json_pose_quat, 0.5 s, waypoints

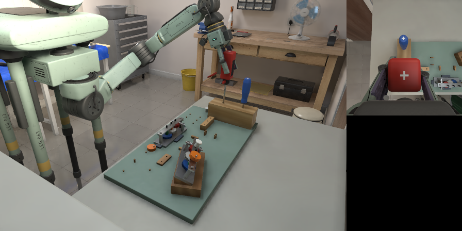R 617 402 1093, 42 0 -91, -1 -100 0, 41. Base. Camera 941 -519 1384, -47 75 -47, 84 54 1
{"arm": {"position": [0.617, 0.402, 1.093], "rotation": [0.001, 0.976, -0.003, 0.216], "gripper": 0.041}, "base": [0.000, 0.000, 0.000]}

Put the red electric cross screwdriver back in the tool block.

{"arm": {"position": [0.616, 0.402, 1.059], "gripper": 0.029}}
